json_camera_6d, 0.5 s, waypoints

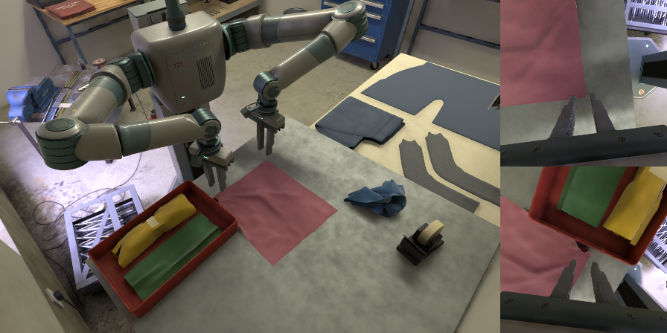R -109 60 1062, 5 68 73, -88 -31 35, 33. L 54 -64 1166, 0 71 70, -70 -50 51, 29. Base. Camera 887, -5 -68 -73
{"right": {"position": [-0.109, 0.060, 1.062], "rotation": [-0.468, 0.664, -0.583, -0.882, -0.311, 0.354], "gripper": 0.033}, "left": {"position": [0.054, -0.064, 1.166], "rotation": [-0.712, 0.492, -0.502, -0.703, -0.497, 0.509], "gripper": 0.029}, "base": [0.000, 0.000, 0.000]}

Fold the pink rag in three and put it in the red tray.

{"right": {"position": [-0.104, 0.054, 1.039], "rotation": [-0.110, 0.730, -0.675, -0.993, -0.048, 0.110], "gripper": 0.034}, "left": {"position": [0.064, -0.074, 1.146], "rotation": [-0.711, 0.507, -0.487, -0.703, -0.501, 0.505], "gripper": 0.032}, "base": [0.000, 0.000, 0.000]}
